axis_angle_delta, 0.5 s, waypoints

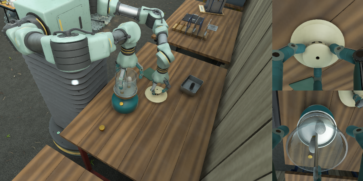R 416 -22 206, 0 0 -100, 93 -37 0, 122, tips 0 -69 147, 60 34 146, -60 34 146. L 544 132 48, 0 0 -100, -21 -98 0, 54, tips 0 35 146, 30 -18 146, -31 -18 146. Base. Camera 707 -574 790, -26 63 -73, 88 46 7

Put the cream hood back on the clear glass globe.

right position: -0.2 -2.7 6.1; rotation: 0.96 -0.09 -0.25 0.1; gripper: 12.2; thumb: 0.0 0.0 0.0; index: 0.0 0.0 0.0; middle: 0.0 0.0 0.0
left position: -1.4 -1.6 12.0; rotation: 0.91 -0.39 -0.12 0.1; gripper: 3.9; thumb: 0.0 -1.1 -0.3; index: -1.4 0.9 -0.4; middle: 1.4 0.8 -0.4
base: 0.0 0.0 0.0
